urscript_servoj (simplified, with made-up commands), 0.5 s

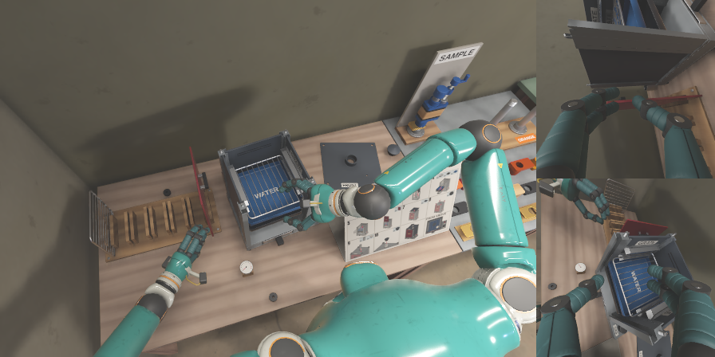R joints 111 44 -71 129 62 -64 123, 382 110 374, 48 58 -66, 87 -19 46, 60, tips 0 -39 146, 12 38 146, -12 38 147. L joints 76 114 -109 123 58 35 18, 415 347 254, 75 -62 -24, -17 17 -97, 17, tips 0 18 146, 12 -16 147, -12 -16 147. Torso joints 471. Base. Camera 57 264 1109, 48 -15 -86, -28 -96 1
right: servoj([1.9387, 0.7672, -1.2370, 2.2484, 1.0794, -1.1245, 2.1497])
right: rq_move(134)
right: set_thumb([0.000, -0.039, 0.146])
right: set_index([0.012, 0.038, 0.146])
right: set_middle([-0.012, 0.038, 0.147])
left: servoj([1.3178, 1.9897, -1.9023, 2.1465, 1.0079, 0.6090, 0.3083])
left: rq_move(221)
left: set_thumb([0.000, 0.018, 0.146])
left: set_index([0.012, -0.016, 0.147])
left: set_middle([-0.012, -0.016, 0.147])
set_torso([0.471])
set_base([0.000, 0.000, 0.0000])

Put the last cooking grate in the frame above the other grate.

left: servoj([1.2965, 2.0004, -1.8990, 2.0601, 0.9946, 0.6017, 0.1797])
left: rq_move(220)
left: set_middle([-0.012, -0.017, 0.147])
